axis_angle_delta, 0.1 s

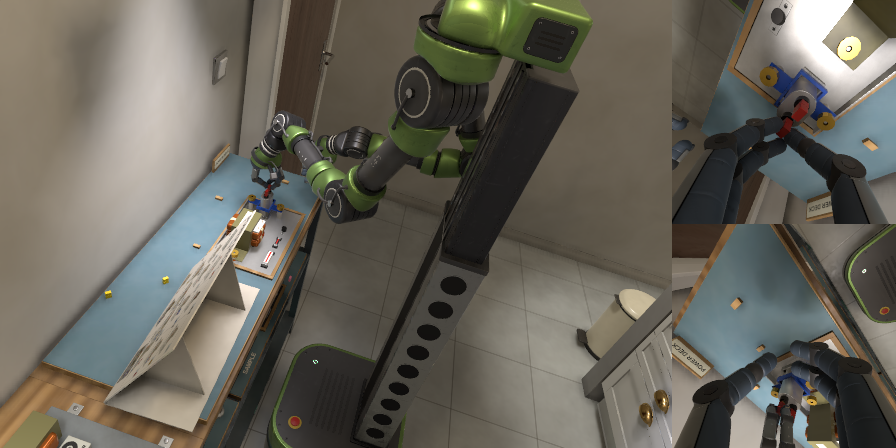R 359 -262 143, 34 0 -94, -79 54 -29, 13, tips 0 -16 146, 12 15 147, -12 14 146. L 457 -170 132, -9 -29 -95, 84 49 -23, 0, tips 0 9 145, 12 -10 147, -12 -4 146. Base. Camera 132 1035 1021, 6 -78 -62, -95 -24 21

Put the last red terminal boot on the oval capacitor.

right position: 0.0 0.0 0.0; gripper: 1.3; thumb: 0.0 0.0 0.0; index: 0.0 0.1 0.0; middle: 0.0 0.1 0.1
left position: 0.0 -0.1 -0.1; rotation: -0.05 -0.28 -0.96 3.7; thumb: 0.0 -0.4 -0.1; index: 0.0 0.7 -0.2; middle: 0.0 -0.1 0.0
base: 0.0 0.0 0.0
